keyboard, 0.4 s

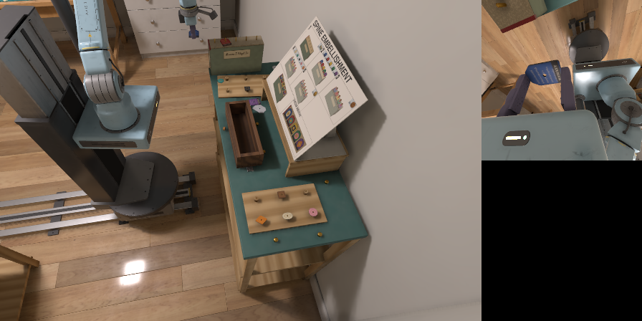R -170 638 1037, 5 100 0, 10 -1 -100, 53. Base. Camera 1670, 3 83 55, 100 -4 0

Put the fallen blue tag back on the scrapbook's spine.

> x4 B 54 10 4.7
